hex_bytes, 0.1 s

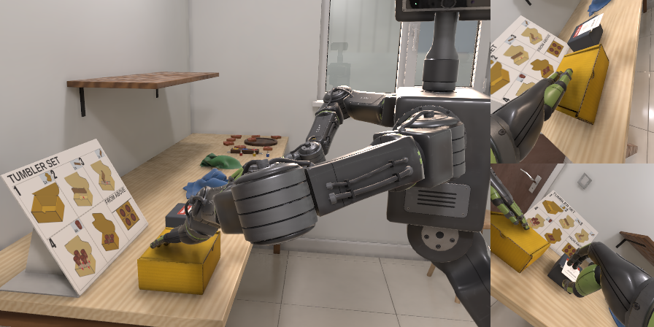R -9 374 1141, -52 85 2, -85 -52 -4, 30, tips 15 24 124, 23 69 126, 6 70 125, -10 40 66, -21 39 60. L -116 455 887, -6 99 9, 56 11 -82, 28, tips 56 -104 74, 27 -143 97, 6 -152 104, -18 -144 98, -40 -123 85. Base. Camera 507, 0 24 97, 100 -1 0

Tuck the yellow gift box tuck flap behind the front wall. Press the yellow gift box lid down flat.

7768228047567D086EC148008008008008008008007F27F680080C7FE80080080078081C7747CB7F9870C0680080080080080080080081380D8007F37F8800800800800800800
